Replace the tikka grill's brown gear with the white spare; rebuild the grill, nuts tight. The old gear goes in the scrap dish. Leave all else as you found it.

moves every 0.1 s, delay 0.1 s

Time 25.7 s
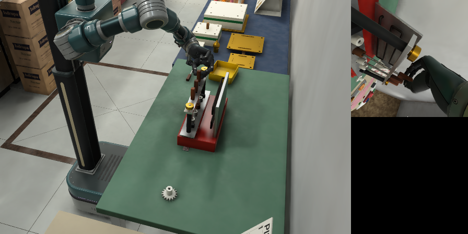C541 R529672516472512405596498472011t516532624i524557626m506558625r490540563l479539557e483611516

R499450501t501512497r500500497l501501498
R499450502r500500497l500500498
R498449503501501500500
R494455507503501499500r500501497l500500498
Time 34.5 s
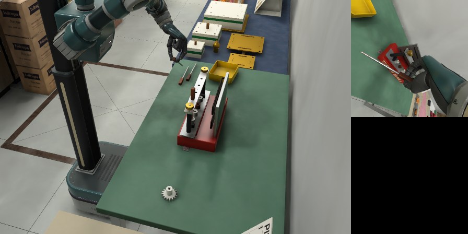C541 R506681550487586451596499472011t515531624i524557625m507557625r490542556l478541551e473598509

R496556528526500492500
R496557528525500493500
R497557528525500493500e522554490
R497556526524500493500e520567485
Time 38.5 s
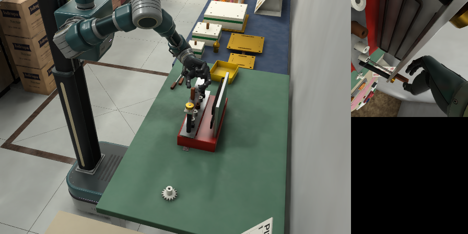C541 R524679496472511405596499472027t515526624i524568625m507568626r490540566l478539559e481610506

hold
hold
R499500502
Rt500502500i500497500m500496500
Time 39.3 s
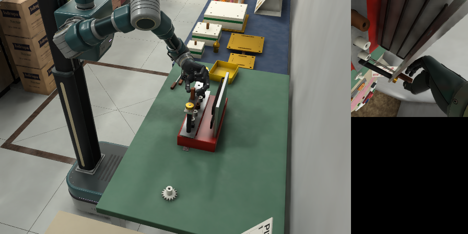C541 R523680492473511404596498472019t515529624i524563625m507563626r490540566l478539559e480610504

Ri500495500
Rt500501500i500494500
R499499501500500501500t500499500i500496500m499501500
R499497501t500505499i499498499m499497499r500500499
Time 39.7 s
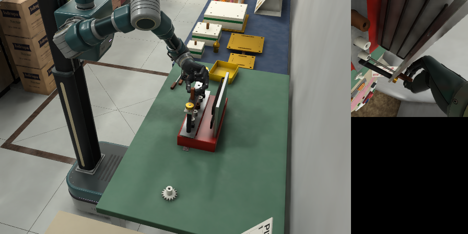C541 R523680492473511404596498472013t515531625i524558626m507558626r490540566l478539559e480610504

R499486501t501510497i498497498m499495498r500500497l501500498
R499472501t501514496i498495497m500493497
R499458502t501512497r500500497l501501497
R499451502i499494498r500500497
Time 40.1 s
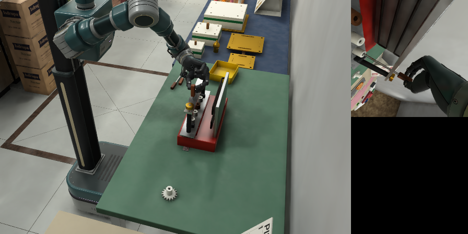C541 R523672492473511404596499472011t515532624i523558625m506557625r490540564l479539558e476602503

R499448502l501500498
R499448502r500500497l500500498
R499448503501500499500e475476494
R497452508503500499500r500500497l500500498
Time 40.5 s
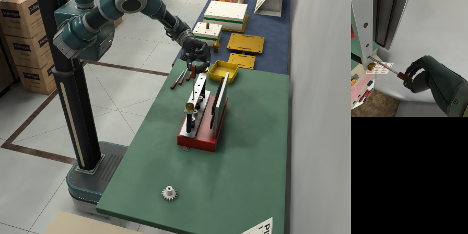C541 R523651493473511404596499472011t515532624i523558625m507557625r490540560l479540555e465590502

R489476526511500497500
R482504546520500494500r500501497l500501498
R479522555524500493500
R478529555525500493500
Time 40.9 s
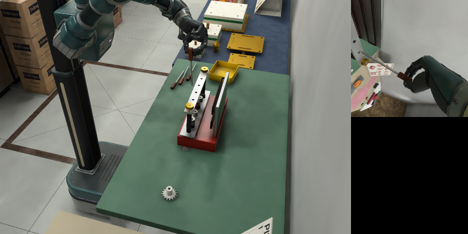C541 R519644502474528407596499473011t516532624i523558625m507557625r491541558l479540553e461587501

R478534552525501493500r499501499l500501499
R479538549526501493500
R481544544526501492500
R482548540527500492500
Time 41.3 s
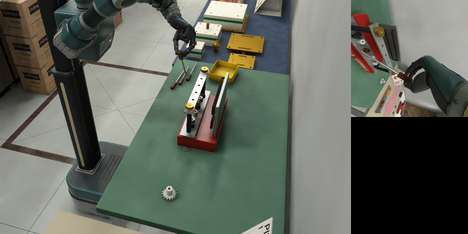C541 R510658524479561423596499473011t516532624i523558625m507557625r490542556l478542551e465591501

R483552536527500493500
R484554533526500493500e517526491
R485556531525500493500e518529493
R485556530525500493500
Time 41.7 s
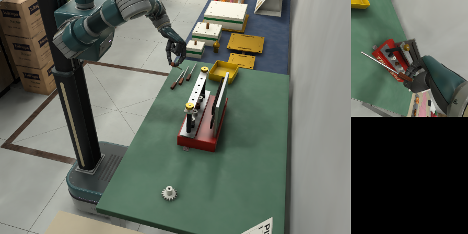C541 R504681540487587452596499473011t516532624i523558625m507557625r490542556l478542551e472600498

R485557529526500493500
R485557529526500493500
R486557529525500493500t500512497r500501499e520558491
R486555528524500493500e516572487
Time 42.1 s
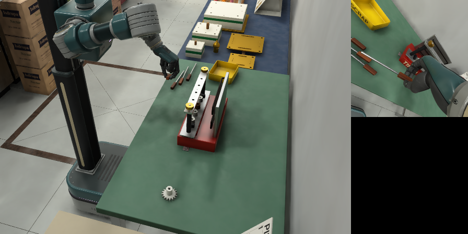C541 R499705554497599486596499473011t516532624i523558625m507557625r490542556l478542551e480617495

R489548520518500495500e509569487
R493538511511501497500e502559488
R498527505505501498500e500540492
R499520503
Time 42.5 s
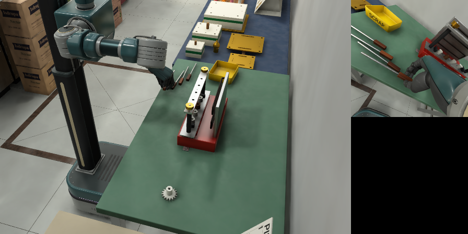C541 R495725563504599512596500472011t515532625i523558625m507557625r490543556l478542551e485644491

R500510501
hold
Rt500512496i500496499m499495499
hold
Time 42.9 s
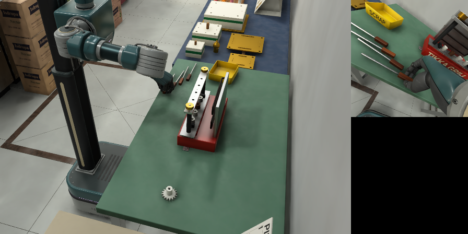C541 R495730564505599514596499472010t515532624i524558625m506557625r490543556l478542551e485649491

Rt500509497i500497499m500496499
R499504500t500503500i499499500m500499500
Rt500500501i499500500m500501500
Rt500499500i500502500m500502500
Rt500498500i500502500m500503501
Rt500497500i500503500m500503501
R499501500t500493500i500506500m500508501r500499501l500499501
R499489500499501500500t500487500i500511500m500516501r500497503l500500503
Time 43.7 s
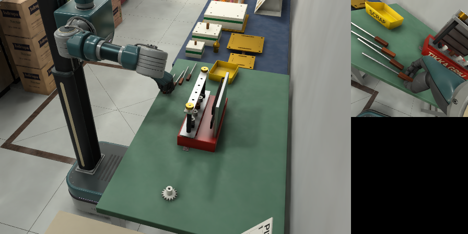C541 R495730564505599514596499472014t515531624i523561626m506558624r490543556l478542551e485649491

R501476500499505500500t500483500i500512500m500520501r500498506l500499504
R505467498500522500500t500492500m500511500r500499504l501497504
R509466496500540501500t500499500m500502500r500500503l501498504
R512469495499550502500t500503500r500501504l501499504
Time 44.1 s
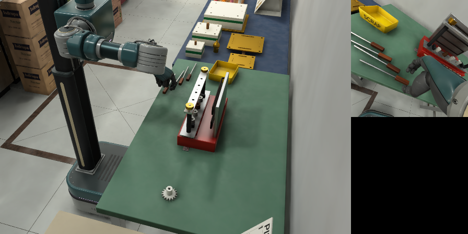C541 R496720562507599513588500453044t515516624i524573626m506577625r490540561l478539556e486646494

R513473494498553503500e510470533
R512475493498554502500r500500503e506444539
R513473493498554501500e499438536
R513474494499554501500
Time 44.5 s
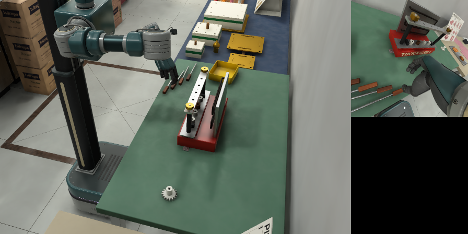C541 R502709559511599504532501405041t515519624i524574626m506575625r490540565l479539559e489630508

R515474493500554502500r500500501
R514477492500554502500e500499502
R514477492500553501500e500500499
R514478493500553501500e500505494
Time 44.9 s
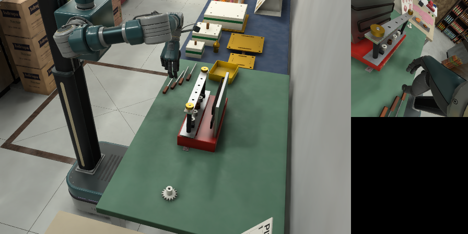C541 R508698556509600496455500411041t515519624i524574626m506575625r490540566l479539559e488627510

R514480492501553501500e500508489
R515482491501553501500
R515482491501553500500
R515483491501553499500
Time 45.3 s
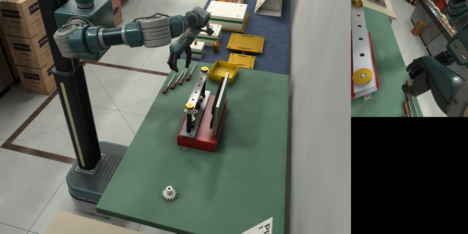C541 R513691553503600493409500458041t515519624i524574626m506575625r490540566l479539559e488629506

R515484491502553499500
R515486490502553499500
R516488490501553499500
R516489490501553498500e482494465
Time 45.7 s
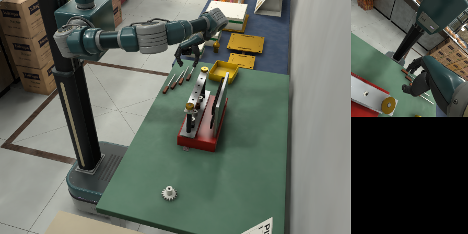C541 R520684549499600495406501534041t515519624i524574626m506575625r490540566l479539559e484629495

R516491491501553498500e478489465
R516492490501553498500
R517494490500553498500
R517495490500553497500
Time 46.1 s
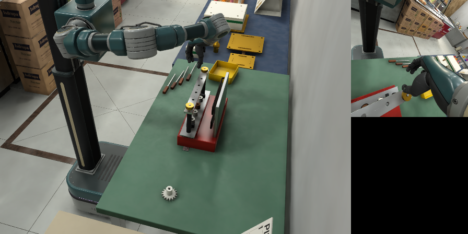C541 R527680544498600498456501590041t515519624i524574626m506575625r490540566l479539559e476625480

R516496491500552497500
R513502493500545497500
R510510495500535498500
R506516497500520498500
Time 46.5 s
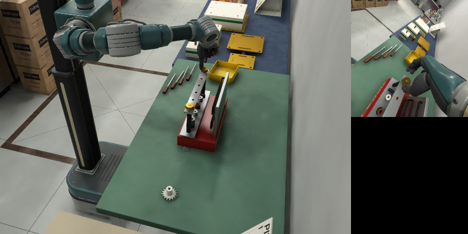C541 R535679539500600499533501594041t515519624i524574626m506575625r490540566l479539559e464615471

R502517500
R499512501
R498505501499500500500
hold
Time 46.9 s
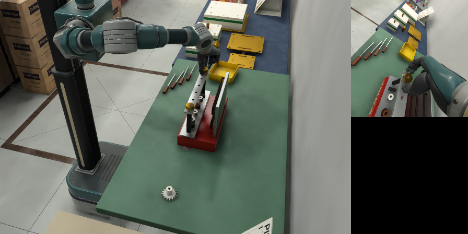C541 R536685539501600500544500590041t515519624i524574626m506575625r490540566l479539559e463616471

hold
R499499502500499500500t500503500i500497500m500498500
R499498503500498500500t500505500i500495500m500496500
Ri500495500m500496500
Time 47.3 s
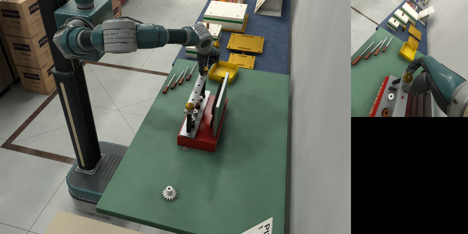C541 R536685539501600499544501590039t515520624i523573626m506574625r490540566l479539559e463615471

R499499502500499500500t500505500i500494500m500496500
R499499501500498500500t500504500i500494500m500496500
R500499501500497500500t500504500i500494500m500496500
R500500501500493500500t500505500i500494500m500496500
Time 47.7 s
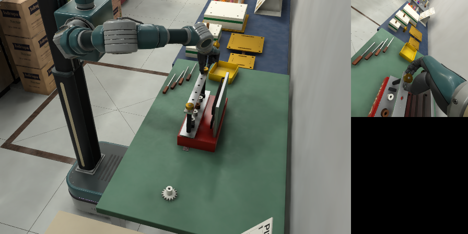C541 R536684539501600499542500591027t515526624i524566626m506569625r490540566l479539559e464616471

R499500501500487500500t500500499i500499499m500495500
R499500501500477500500t500507498i499495498m500498499
R499500501499466501500t501521494i498488496m500492497r500500498l500500498
R500500501499454501500t502533488i497482494m500487494r500500497
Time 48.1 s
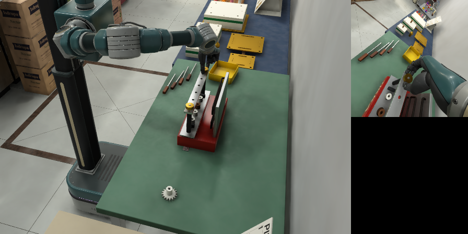C541 R536684539501600499524500597024t516526624i524565626m506566625r490540566l479539559e467621471

R500500501500444501500t503536485i497480493m499484493r500500497l501500497
R500500502500440501500t502535485m499483493r500500497
R500500502500439501500r500500497l501501497
R500499503500439501500r500500497
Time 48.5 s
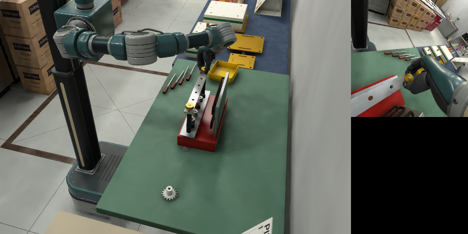C541 R536685538500600499451501587020t517529624i524563625m505565625r490540563l479539556e479631484

R499499503500440501500r500500497l500500498e522504557
R499500503499446500500t501534485r500501497l500500498e514491551
R498499503499452500500e506477546
R498499503499453500500e501472542
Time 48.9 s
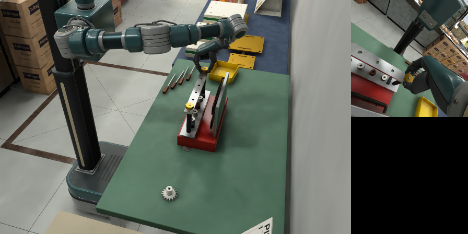C541 R537685538500600500403500523020t518529624i524562625m505565625r490540559l479540553e488632505

R498499503499448501500t499535484m500485493r499501498l500501499
R498499503499442501500e498488514
R497500503500439501500e498496494
R497500503500438501500r500501499l500501499e497500481
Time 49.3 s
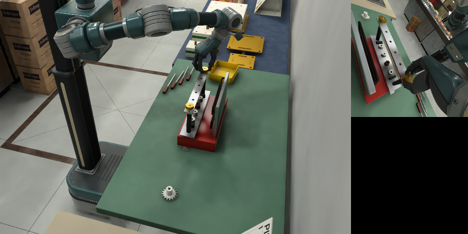C541 R537685538500600499413500451019t518529624i524562625m505565625r490541557l478541552e488622516

R497499503500438500500e493487482
R497499503500439500500e487474483
R496499502499439500500t498534485r500501500
R497499501499438501500e484485466
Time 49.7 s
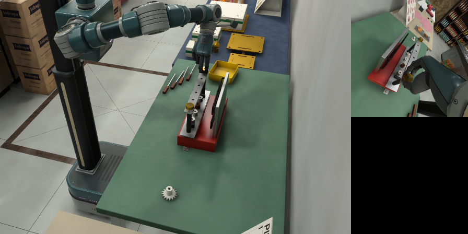C541 R537685539500600500482500402019t518530624i524563626m505565625r490542556l478542551e485616508

R497499501500438501500
R497499500501439501500
R497499500501439500500
R497499500500439500500t498533485m501483492
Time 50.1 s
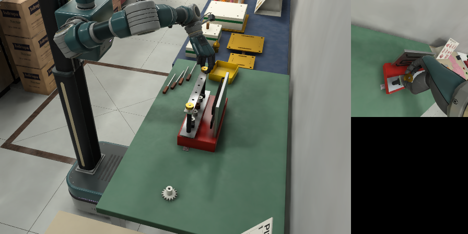C541 R537684539499600499564500423020t516530624i524563626m505566625r490543556l478542551e477612493

R497499499500440500500
R497500499501442500500
R498499499501448500500
R499499499501454500500e484517475
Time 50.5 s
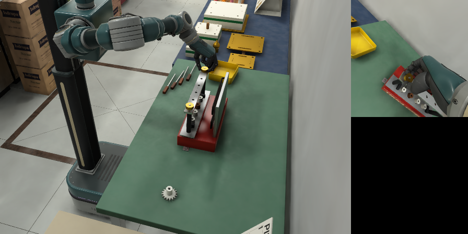C541 R536684540499600498600501498020t514530624i524562625m507567625r490543556l478542551e466616473

R500499499501463499500
R500499499501478499500
hold
R501499499t503533486
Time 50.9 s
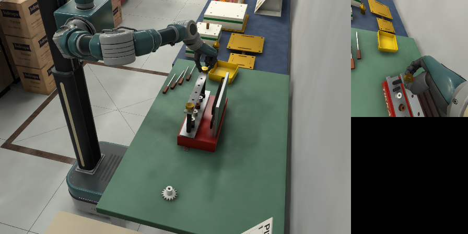C541 R536684539500600499588500548020t513530624i524562625m507567625r490543556l478542551e462622466

hold
Rt502523492i498488496m499488495
R501499499500501500500t500506499i499497499m500497499
R501499499500505500500t500499500i500501500m500501500
R500499499500513500500t500499500i499502500m500502500
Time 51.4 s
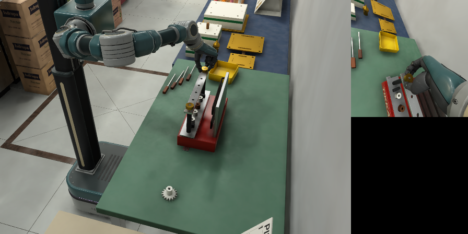C541 R536684539500600499588500548022t513528624i525563626m507567625r490543556l478542551e462623465

R500499499500524500500t499499499i499502500m500502500
R500500500500537500500t499498500i499501500m500502500
R499499502499546499500t500494500i500506499m500506500r500499502l500499501
R499499502499553499500t501493500i499508499r500498504l501497503
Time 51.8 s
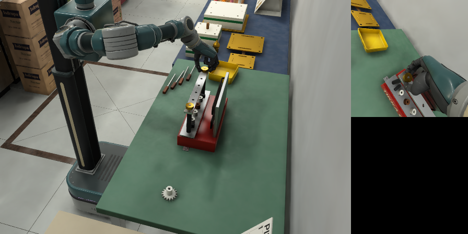C541 R536684539499600500600501509028t513526624i524567626m507570625r490543556l478542551e464618469

R500499502499557499500t502495500i499508499m500503500r500499503l501498505
R500500501499560500500i500503500m499500500r500499506l500499503
R500499501499561500500t501500500l500500502
R499500501499561500500i500498500m500499500r500499505l500501503
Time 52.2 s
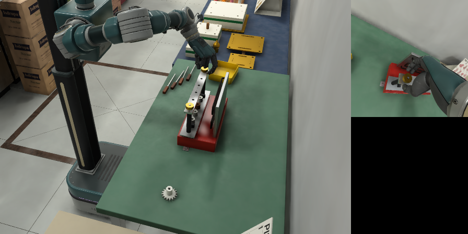C541 R536684538500600500575500433040t514520624i524575625m506574625r490541562l478539555e474613485

R498500502499560500500i500499500r500500502
R498500502499560500500r500500502l501500502
R499500501499560500500l500500501e516513538
R499500501500560500500l500500501e515521529
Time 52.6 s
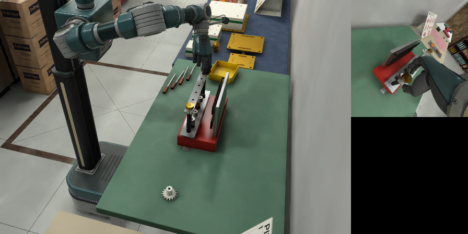C541 R536684539500600499497499400038t515520624i524573625m507573625r490540566l479540558e483617503

R499500501500560500500l500500501e512518526
R498501500499560500500e507509526
R498500501499560500500e504503523
R498499501500560499500e504506509
